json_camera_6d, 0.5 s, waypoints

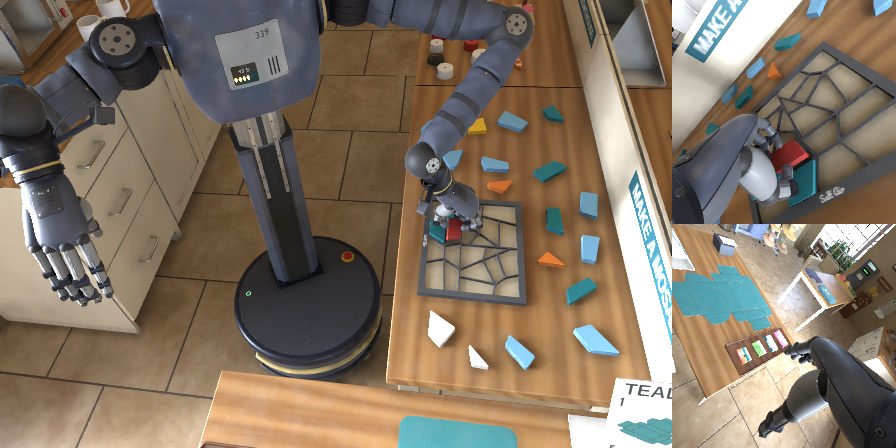R -340 52 748, 9 64 77, 36 70 -62, 96, tips 15 -12 123, 21 106 124, 4 106 125, -13 107 122, -28 104 102. L 273 10 1201, -1 56 83, -98 -17 10, 15, tips 17 -25 107, 17 -67 108, 6 -45 63, -10 -43 56, -22 -42 51. Base. Camera 978, -9 -64 -76
{"right": {"position": [-0.340, 0.052, 0.748], "rotation": [0.928, -0.333, 0.165, 0.360, 0.695, -0.622], "gripper": 0.096, "thumb": [0.015, -0.012, 0.123], "index": [0.021, 0.106, 0.124], "middle": [0.004, 0.106, 0.125], "ring": [-0.013, 0.107, 0.122], "little": [-0.028, 0.104, 0.102]}, "left": {"position": [0.273, 0.010, 1.201], "rotation": [-0.194, 0.812, -0.551, -0.981, -0.169, 0.097], "gripper": 0.015, "thumb": [0.017, -0.025, 0.107], "index": [0.017, -0.067, 0.108], "middle": [0.006, -0.045, 0.063], "ring": [-0.010, -0.043, 0.056], "little": [-0.022, -0.042, 0.051]}, "base": [0.000, 0.000, 0.000]}

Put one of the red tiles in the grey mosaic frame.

{"right": {"position": [-0.339, 0.051, 0.748], "rotation": [0.928, -0.333, 0.165, 0.360, 0.695, -0.623], "gripper": 0.096, "thumb": [0.015, -0.012, 0.123], "index": [0.021, 0.106, 0.124], "middle": [0.004, 0.106, 0.125], "ring": [-0.013, 0.107, 0.122], "little": [-0.028, 0.104, 0.102]}, "left": {"position": [0.274, 0.015, 1.208], "rotation": [-0.193, 0.810, -0.554, -0.981, -0.164, 0.102], "gripper": 0.000, "thumb": [0.017, -0.030, 0.104], "index": [0.018, -0.059, 0.105], "middle": [0.006, -0.045, 0.062], "ring": [-0.011, -0.042, 0.056], "little": [-0.021, -0.041, 0.052]}, "base": [0.000, 0.000, 0.000]}
